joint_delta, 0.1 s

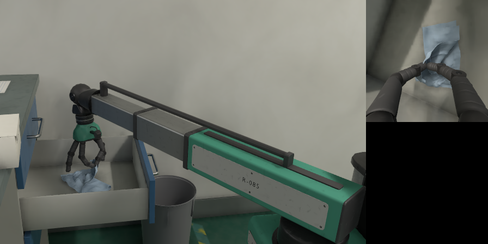R joints 54 185 198 0 -99 -86, 533 -671 477, -9 12 -99, 84 53 -2, 0, tips 18 -7 146, 18 7 143, -18 79 144, -18 -55 147. Torso joints 391. Camera 459 675 1180, -17 -91 -38, -99 16 4

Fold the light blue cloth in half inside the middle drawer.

R488489489493576503500t500512494i500491496m500500500r500500500
